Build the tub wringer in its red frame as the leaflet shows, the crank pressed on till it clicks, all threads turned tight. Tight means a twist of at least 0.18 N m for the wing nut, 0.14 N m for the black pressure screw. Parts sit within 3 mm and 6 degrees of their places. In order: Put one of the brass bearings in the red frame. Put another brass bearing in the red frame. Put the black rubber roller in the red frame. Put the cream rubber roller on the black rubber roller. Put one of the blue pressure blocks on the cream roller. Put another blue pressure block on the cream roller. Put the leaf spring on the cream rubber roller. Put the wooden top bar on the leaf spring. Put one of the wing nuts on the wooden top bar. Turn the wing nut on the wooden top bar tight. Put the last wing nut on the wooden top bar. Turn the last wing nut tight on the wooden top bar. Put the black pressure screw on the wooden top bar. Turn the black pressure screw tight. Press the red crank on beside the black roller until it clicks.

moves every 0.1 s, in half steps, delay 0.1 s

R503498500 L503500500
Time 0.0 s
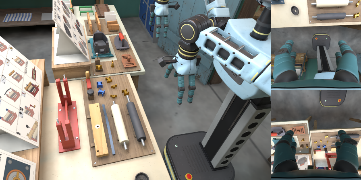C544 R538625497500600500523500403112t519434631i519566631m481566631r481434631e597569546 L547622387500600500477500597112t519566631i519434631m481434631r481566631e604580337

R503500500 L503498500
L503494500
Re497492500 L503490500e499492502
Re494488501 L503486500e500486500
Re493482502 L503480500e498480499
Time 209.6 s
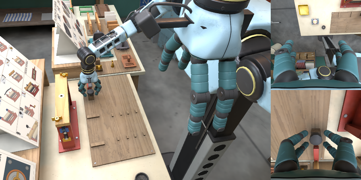C544 R457694447500600500404500473036t518474631i519526631m481527631r481473631e516611486 L526554311500600500477500597112t519566631i519434631m481434631r481566631e579537270

Rt500505500i500495500m500495500r500506500
Rt500505500i500495500m500495500r500506500
Rt500506500i500495500m500495500r500506500
Rt500505500i500495500m500495500r500506500
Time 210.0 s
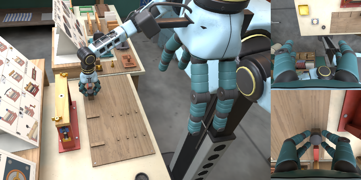C544 R457694447500600500404500473026t518480631i519522631m481522631r481479631e516611486 L526554311500600500477500597112t519566631i519434631m481434631r481566631e579537270

Rt500505500i500495500m500495500r500506500
Rt500506500i500495500m500495500r500506500
Rt500506500i500495500m500495500r500506500
Rt500502499i500497499m500497499r500503499
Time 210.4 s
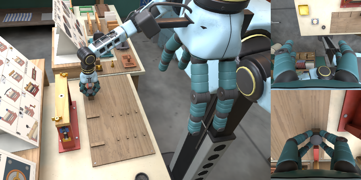C544 R457694447500600500404500473016t518485631i519517631m481518631r481484632e516611486 L526554311500600500477500597112t519566631i519434631m481434631r481566631e579537270

Rt500505497i500491496m500490496r500509496
Rt500508495i500485493m500484493r500515493
R502498501t500510495i500484493m500483492r500517492
R502490501m500484493
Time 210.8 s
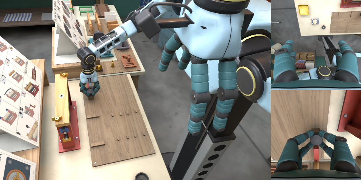C544 R457694447500600500404500473010t519488630i519514630m481515631r481487631e516611486 L526554311500600500477500597112t519566631i519434631m481434631r481566631e579537270

R502480501t500508497m500486494r500514494
R502464501502498501500i500487495
R502452501502494501500
R501442498500476500500
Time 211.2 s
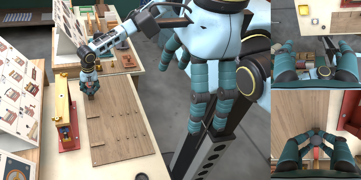C544 R457690447500600500404500473008t520489630i519513630m481514630r481489630e516609489 L526554311500600500477500597112t519566631i519434631m481434631r481566631e579537270

R499436494500452500500
R497428488501422498500
R493424480501400498500
R490422473501386498500
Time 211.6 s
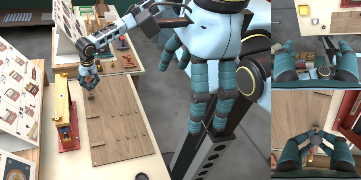C544 R456678446499600500418500443009t520489630i519513630m481514630r481488630e514604492 L526554312500600500477500597112t519566631i519434631m481434631r481566631e579537270

R488424466500382497500
R486426462500380497500
R484428458500382497500
R483430453501382498500
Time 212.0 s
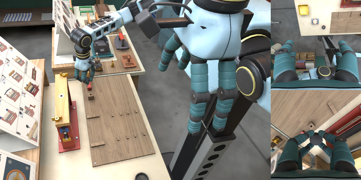C544 R453665440500600500475500403009t520489630i519514630m481514630r481488630e508600491 L526554311500600500477500597112t519566631i519434631m481434631r481566631e579537270

R482434450500380500500
R481436449500380500500
R480438446500380500500
R479440445500382500500
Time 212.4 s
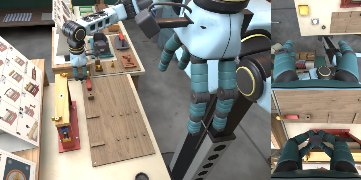C544 R450655432500600501538501407009t520489630i519514630m481514630r481488630e502597488 L526554311500600500477500597112t519566631i519434631m481434631r481566631e579537270

R478442442500382500500
R475446439500382500500t498507497i501486494m501486494r501513494
R476450438500380500500i501486494m501486494r501513494
R473456435500380500500i501486494m501487494r501514494
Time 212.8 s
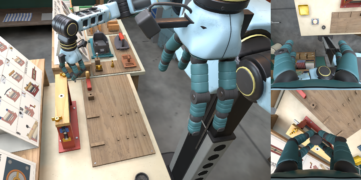C544 R446645422500600501589500455009t520489630i519514630m481514630r481488630e494594481 L526554311500600500477500597112t519566631i519434631m481434631r481566631e579537270

R471462434500382500500i501486494m501487494r501514494
R470478436500384500500i501486494m501487494r501514494
R471496441499390502500i501486494m502486494r501514494
R476520455499408502500i502486494m502487494r502514494
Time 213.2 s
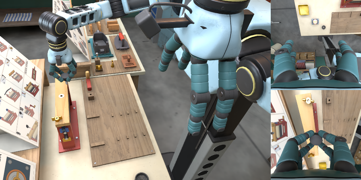C544 R440638409500600501594499534009t519489630i519513630m481514630r481488630e486589467 L526554311500600500477500597112t519566631i519434631m481434631r481566631e579537270

R483536473499430502500i502486494m502487494r502514494
R491540488499458502500i502486494m502487494r502514494
R498534499499480502500i502486494m502487494r502514494
R500520503i502486494m502487494r502514494
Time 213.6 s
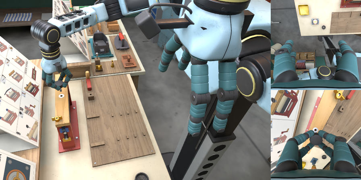C544 R437644403500600501573499568009t519489630i519513630m481514630r481488630e485590463 L526554311500600500477500597112t519566631i519434631m481434631r481566631e579537270

R502510504i502486494m502487494r502514494
Ri502486494m502487494r502514494
Ri502486494m502487494r502514494
Ri502486494m502487494r502514494
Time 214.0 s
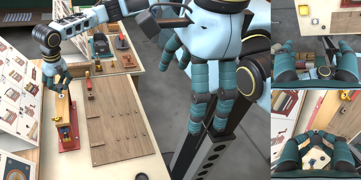C544 R436646404499600501573500569009t519489630i519513630m481514630r481488630e485590463 L526554311500600500477500597112t519566631i519434631m481434631r481566631e579537270

Ri502486494m502487494r502514494
Ri502486494m502487494r502514494
R503500502i502486494m502487494r502514494
R503504502i502486494m502487494r502514494
R502508501498500499500i502486494m502487494r502514494
R500514503i502486494m502487495r502514494
R500518503i502486494m502487495r502514494
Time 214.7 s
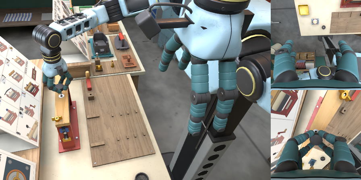C544 R436647404500600500573500569009t519489630i519513630m481514630r481488630e485591463 L526554311500600500477500597112t519566631i519434631m481434631r481566631e579537270

R502520501i502486494m502487495r502514494
R503520502i502486494m502486494r502514494
R503516502i502486494m502486494r502514494
R503512502i502486494m502486494r502514494
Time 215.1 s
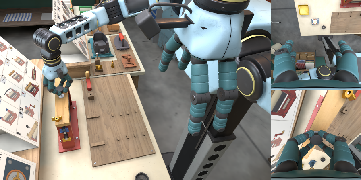C544 R436651404500600500573500569009t519489630i519513630m481514630r481488630e486592462 L526554311500600500477500597112t519566631i519434631m481434631r481566631e579537270

R502508501i502486494m502486494r502514494
Ri502486494m502486494r502514494
Ri502486494m502487494r502514494
Ri502486494m503487494r503514494
Ri503486494m503487495r503514494
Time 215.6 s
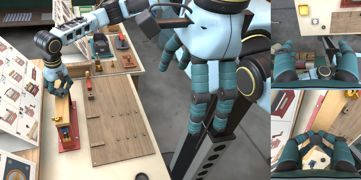C544 R436652404500600500573500569009t519488630i519513630m481514630r481488630e486592462 L526554311500600500477500597112t519566631i519434631m481434631r481566631e579537270

Ri503486494m503487495r503514494
Ri503486494m503487495r503514494
Rt498508497i503484493m503485493r503515493
R503500502500510500500t498509496i503483492m503484492r503516492
R503500502500524500500i503483492m503484492r503517492
R503500502500552500500i503483492m503484492r503517492
R503500502500578500500i503483492m503484493r503517492
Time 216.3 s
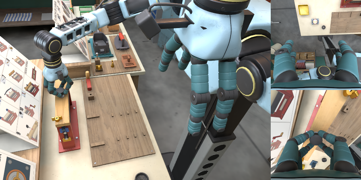C544 R436652404500600500578500562009t519488630i519513630m481513630r481488630e486593462 L526554311500600500477500597112t519566631i519434631m481434631r481566631e579537270

R503500502500608500500i503483492m503484493r503517492
R503500502500628500500i503483492m503484493r503517492
R503500502502642501500i503484492m503484493r503517492
R503500502502646501500i503484492m503484493r503517492
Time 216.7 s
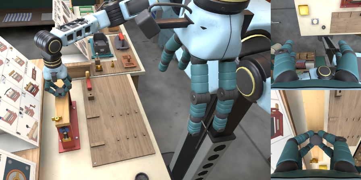C544 R436652404500600500599500512009t519488630i519513630m481513630r481488630e487595462 L526554311500600500477500597112t519566631i519434631m481434631r481566631e579537270

R504500501500646500500i503484492m503484493r503517492
R504500501500646500500i503484493m503484493r503517493
R504500501500648500500i503484493m503484493r503517492e508514486
R504500501501648498500i503484493m503484493r503517492
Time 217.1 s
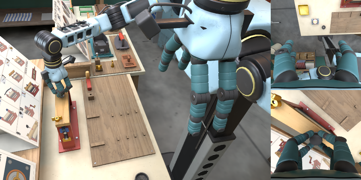C544 R436652404500600500572500431009t519488630i519513630m481513630r481488630e489598460 L526554311500600500477500597112t519566631i519434631m481434631r481566631e579537270

R504500501498648499500i503484493m503484493r503517492
R504500501498646499500i503484493m503484493r503517492
R504500501500646500500i503484493m503484493r503517492
R504498501500646500500i503484493m503484493r503517492
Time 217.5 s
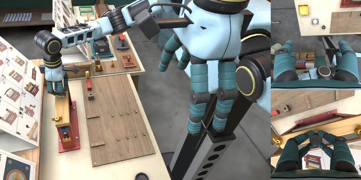C544 R436652404500600500491500400009t519488630i519513630m481513630r481488630e491601458 L526554311500600500477500597112t519566631i519434631m481434631r481566631e579537270

R504498501500646500500i503484493m503484493r503517492
R504498501498648499500i503483493m503484493r503517493
R503498500500648500500i503483493m503484493r503517493
R503498500500648500500i503483492m503484492r503517492
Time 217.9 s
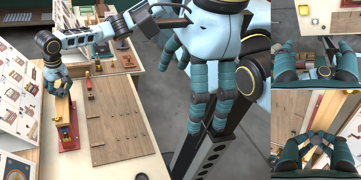C544 R436652404501600500411501454009t519488630i519513630m481514630r481488630e494607453 L526554311500600500477500597112t519566631i519434631m481434631r481566631e579537270

R503498500499646502500i503483492m503484493r503517492
R503498500499646502500i503483492m503484493r503517492
R503498500499646502500i503483492m503484493r503517492e516518472
R503498500500646500500i503483492m503484493r503517492
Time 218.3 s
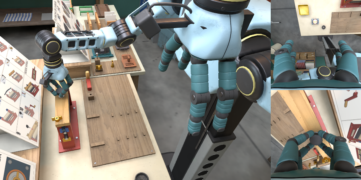C544 R436652404500600499405500530009t519488630i519513630m481514630r481488630e497610450 L526554311500600500477500597112t519566631i519434631m481434631r481566631e579536270

R503498500500648500500i503483492m503484493r503517492
R502498501500648500500i503483492m503484493r503517492
R502498501502646501500i503483492m503484493r503517492
R502498501502646501500i503483492m503484493r503517492
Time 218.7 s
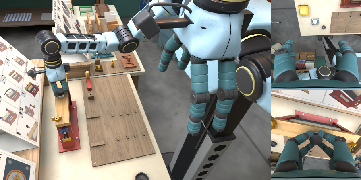C544 R436652404500600499475501597009t519488630i519513630m481514630r481488630e501613442 L526554311500600500477500597112t519566631i519434631m481434631r481566631e579537270

R502498501502646501500i503483492m503484493r503517492e518508459
R503498502502646501500i503483492m503484493r503517492
R502498501500642503500i503483492m503484493r503517492
R502496501500636503500i503483492m503484493r503517492e530498423
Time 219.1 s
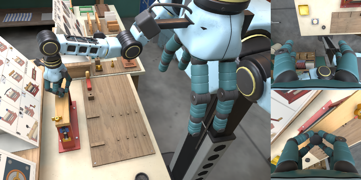C544 R436652404500600500549500587009t519488630i519513630m481514630r481488630e504615437 L526554311500600500477500597112t519566631i519434631m481434631r481566631e579537270

R503498502500598500500i503483492m503484493r503517492e528492421
R503498502500554500500t499509497i503483492m503484493r503517492
Ri503484492m503484493r503517492
Ri503484493m503484493r503517492
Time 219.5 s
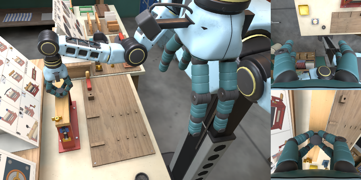C544 R436652404500600500592500539009t519488630i519513630m481513630r481488630e508614425 L526554311500600500477500597112t519566631i519434631m481434631r481566631e579536270

Ri503484492m503484493r503517492
Rt499508497i503486494m503486494r503514494
R503498502500498500500t499503499i501494498m501494498r501506498
R503498502500496500500t500499500i500501500m500501500r500499500
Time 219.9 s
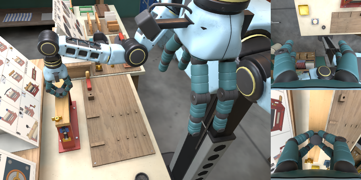C544 R436652404499600500592501538009t519488630i519513630m481513630r481488630e509614425 L526554311500600500477500597112t519566631i519434631m481434631r481566631e579537270

R503498502500486500500t500497500i500503500m500503500r500497500
R503498502500474500500t500495500i500505500m500505500r500496500
R502498501500440500500r500496500
R502500501500402500500i500503500m500503500
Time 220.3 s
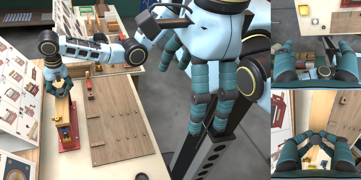C544 R436652404499600500588500548017t519484631i519517630m481517630r481484631e508614425 L526554311500600500477500597112t519566631i519434631m481434631r481566631e579537270

R502500501500372500500m500501500
R502500504500360500500
R502498504500356500500m500499500e479500549
R502498504498356499500
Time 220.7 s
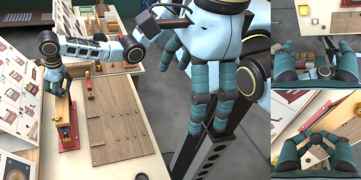C544 R436652403499600501520499598021t519482631i519519630m481519630r481482631e505615433 L526554311500600500477500597112t519566631i519434631m481434631r481566631e579537270

R502498504498356499500t500499500i500499500m500500501r500499500
R502498504498356499500t500498500i500500501m500501500
R500498503498356499500i500501500m500502500r500498500
R500500503498356499500
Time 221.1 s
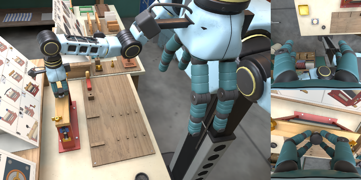C544 R437652404499600500446499584022t519481631i519519631m481519631r481481631e503614439 L526554311500600500477500597112t519566631i519434631m481434631r481566631e579537270

R500498503498356499500i500501500m500501500
R503500502498358499500t500499500
R503498502498358499500
R500498503498356499500
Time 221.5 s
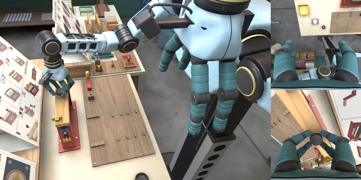C544 R437652404500600500401500513024t519480631i519520631m481520630r481480631e499612446 L526554311500600500477500597112t519566631i519434631m481434631r481566631e579537270

R500498503498356499500m500501500
R500498503498356499500
R502500504498356499500
R502498504498356499500
